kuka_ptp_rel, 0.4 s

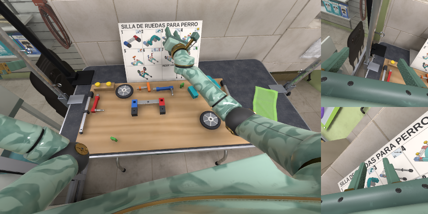R joints 41 15 -30 76 -46 -30 -66, 729 -205 259, 99 -2 10, 3 -88 -48, 38. L joints 41 -9 31 133 134 133 -81, 513 364 343, 87 5 -50, 3 -100 -5, 110. Torso joints 348. Base. Head -13 57. Camera 130 -16 590, 52 -12 -84, -22 -97 0

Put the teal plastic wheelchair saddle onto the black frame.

R: PTP_REL {A1 -1.25, A2 -5.12, A3 7.12, A4 -0.35, A5 6.49, A6 -13.98, A7 -0.65}
